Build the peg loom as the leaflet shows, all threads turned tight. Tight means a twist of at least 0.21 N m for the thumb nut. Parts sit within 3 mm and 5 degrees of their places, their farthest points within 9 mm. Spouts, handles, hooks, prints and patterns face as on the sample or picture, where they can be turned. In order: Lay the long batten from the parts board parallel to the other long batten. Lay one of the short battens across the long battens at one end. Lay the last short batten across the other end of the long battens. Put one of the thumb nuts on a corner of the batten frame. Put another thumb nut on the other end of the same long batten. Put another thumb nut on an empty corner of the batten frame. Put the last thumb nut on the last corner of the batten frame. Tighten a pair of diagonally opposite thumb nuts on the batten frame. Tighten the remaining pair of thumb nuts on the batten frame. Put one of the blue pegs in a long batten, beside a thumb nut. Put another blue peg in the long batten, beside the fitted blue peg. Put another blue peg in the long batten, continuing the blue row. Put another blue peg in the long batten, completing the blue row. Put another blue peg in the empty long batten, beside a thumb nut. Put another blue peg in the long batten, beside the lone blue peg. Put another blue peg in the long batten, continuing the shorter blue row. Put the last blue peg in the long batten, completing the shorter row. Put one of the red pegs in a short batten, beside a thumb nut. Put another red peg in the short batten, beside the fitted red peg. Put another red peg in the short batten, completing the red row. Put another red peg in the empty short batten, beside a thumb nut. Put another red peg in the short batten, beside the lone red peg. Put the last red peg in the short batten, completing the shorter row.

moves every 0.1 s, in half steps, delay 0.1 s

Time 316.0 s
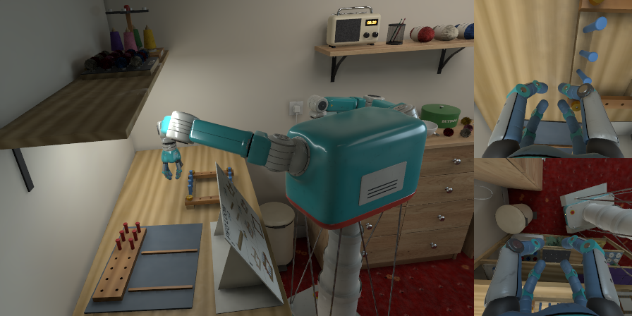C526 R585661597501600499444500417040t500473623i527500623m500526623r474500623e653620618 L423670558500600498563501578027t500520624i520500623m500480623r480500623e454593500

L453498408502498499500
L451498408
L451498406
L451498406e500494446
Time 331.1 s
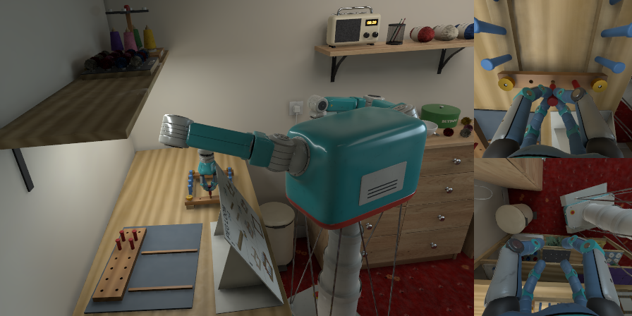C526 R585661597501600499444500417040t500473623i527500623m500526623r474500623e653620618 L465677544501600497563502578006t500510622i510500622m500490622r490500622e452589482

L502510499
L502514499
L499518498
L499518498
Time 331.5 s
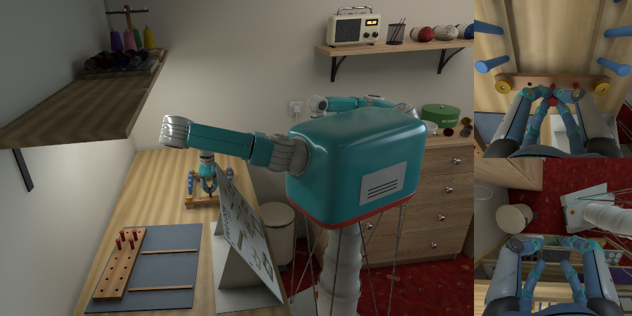C526 R585661597500600499444500417040t500473623i527500623m500526623r474500623e653620618 L465679544500600498563502578006t500509622i510500622m500490622r490500622e452590483

L501520498
L501520498t500485490i481501488r520501487
L501514498
hold
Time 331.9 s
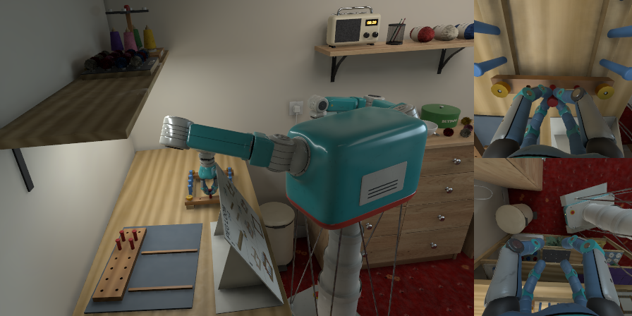C526 R586661597500600499444500417040t500473623i527500623m500526623r474500623e653620618 L465682544500600498563502578006t500509622i510500621m500490622r490500622e452591484

Lt500486491i480500486m500522485r521500486
hold
Lt500489494i484500491m500517490r516500490
L499506498t500496498i494500497m500506497r506500497
L499498498t500501500i501500500m500499500r499500500
L499496498t500502500i502500500m500498500r498500500e503490503
L499492498t500503500i503500500m500497500r497500500e503490503
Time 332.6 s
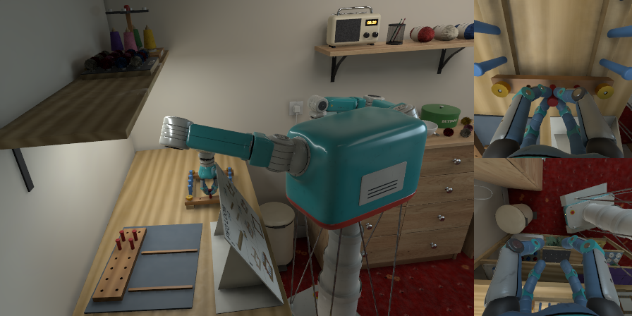C526 R585661597501600499444500417040t500473623i527500623m500526623r474500623e653620618 L465681544500600497563502578009t500511622i512500622m500488622r489500622e452591484

L502478499t500504500i504500500m500496500r497500500e501494498
L499462496t500507500i507500501m500493500r493500500e502488487
L488452489t500506500i506500501m500494500r493500500
L474450476r495500501
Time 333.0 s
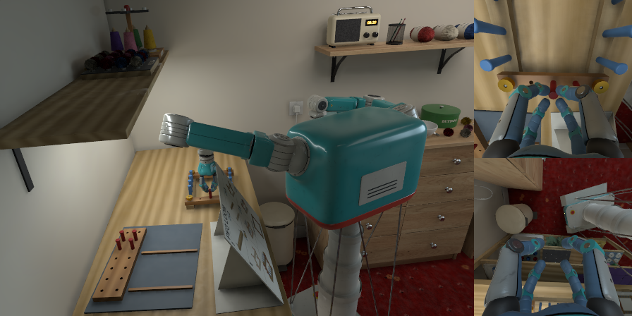C526 R585661597501600499444500417040t500473623i527500623m500526623r474500623e653620618 L464676543500600497563502578020t500517622i517500622m500483622r484500622e452589483

L452462458t500502501m500498501
L430480442
L420492434
L419496433
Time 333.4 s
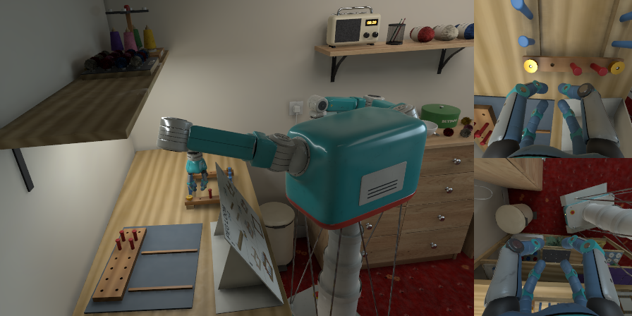C526 R585661597501600499444500417040t500473623i527500623m500526623r474500623e653620618 L452670534501600498563501578027t500520623i520500623m500480623r480500623e453587471

L418498431
L418498431
L419498433502500501500
L417498433
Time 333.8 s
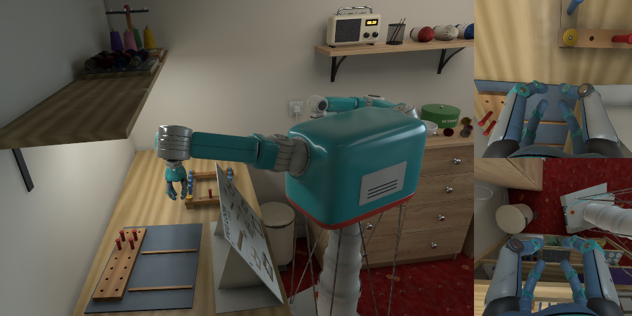C526 R585661597501600499444500417040t500473623i527500623m500526623r474500623e653620618 L435670519501600498563501578027t500520623i520500623m500480623r480500623e455588458

L417498433
L419498433
L419498433500498500500
L419498433
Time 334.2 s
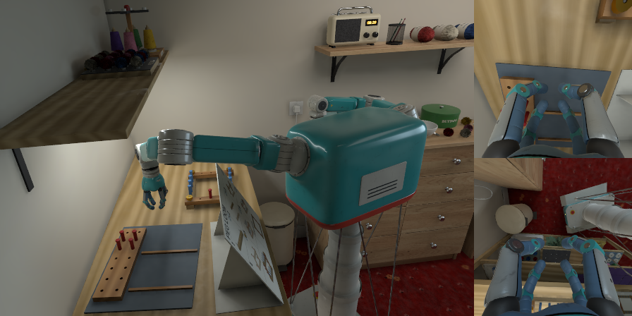C526 R585661597500600499444500417040t500473623i527500623m500526623r474500623e653620618 L417670505500600499563501578027t500520623i520500623m500480623r480500623e457589452

L417498433502500501500
L419500433
L424506435e488508529
L433518443e482516539
